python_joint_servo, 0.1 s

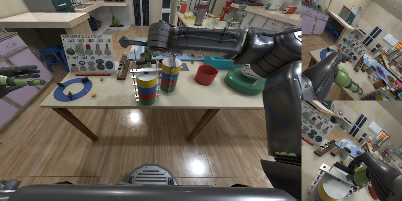R joints 109 19 -94 97 54 -74 83, 569 20 288, 31 8 -95, 95 7 32, 20, tips 14 29 125, 23 63 126, 7 64 125, -10 43 56, -22 42 51. L joints 1 46 58 139 72 -85 88, 370 379 347, 69 -65 -31, -68 -74 4, 96, tips 15 12 123, 21 -106 124, 4 -106 125, -13 -107 122, -28 -104 102. Torso joints 337. Base. Camera 99 3 542, 65 1 -76, 1 -100 0
right.servo_j([1.908, 0.325, -1.645, 1.700, 0.948, -1.292, 1.449])
right.gripper.move(0.020)
right.move_thumb(0.014, 0.029, 0.125)
right.move_index(0.023, 0.063, 0.126)
right.move_middle(0.007, 0.064, 0.125)
right.move_ring(-0.010, 0.043, 0.056)
right.move_little(-0.022, 0.042, 0.051)
left.servo_j([0.017, 0.804, 1.005, 2.430, 1.249, -1.491, 1.539])
left.gripper.move(0.096)
left.move_thumb(0.015, 0.012, 0.123)
left.move_index(0.021, -0.106, 0.124)
left.move_middle(0.004, -0.106, 0.125)
left.move_ring(-0.013, -0.107, 0.122)
left.move_little(-0.028, -0.104, 0.102)
torso.move(0.337)
base.move(0.000, 0.000, 0.000)

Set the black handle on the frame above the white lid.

right.gripper.move(0.022)
right.move_thumb(0.014, 0.028, 0.125)
right.move_index(0.023, 0.067, 0.126)
right.move_ring(-0.010, 0.042, 0.059)
right.move_little(-0.021, 0.040, 0.053)
